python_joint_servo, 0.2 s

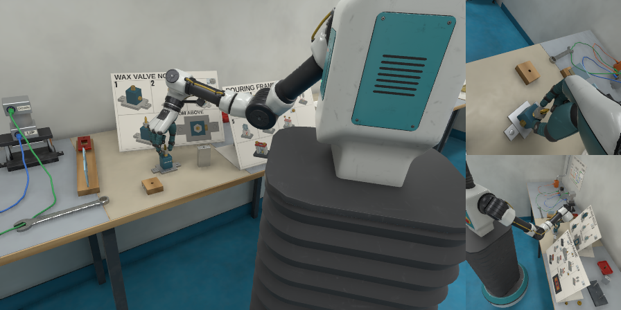R joints 31 24 71 56 -93 -71, 517 -318 895, 0 -1 -100, 37 93 -1, 15, tips 15 25 125, 15 68 126, 6 43 74, -10 40 66, -22 39 59. Torso joints 436. Base. Camera 126 548 1382, 16 -87 -47, -98 -20 5
arm.servo_j([0.543, 0.412, 1.243, 0.975, -1.615, -1.241])
arm.gripper.move(0.015)
arm.move_thumb(0.015, 0.025, 0.125)
arm.move_index(0.015, 0.068, 0.126)
arm.move_middle(0.006, 0.043, 0.074)
arm.move_ring(-0.010, 0.040, 0.066)
arm.move_little(-0.022, 0.039, 0.059)
torso.move(0.436)
base.move(0.000, 0.000, 0.000)

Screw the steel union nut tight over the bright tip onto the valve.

arm.servo_j([0.648, 0.388, 1.087, 0.969, -1.735, -1.475])
arm.move_index(0.014, 0.068, 0.126)
arm.move_little(-0.021, 0.039, 0.059)
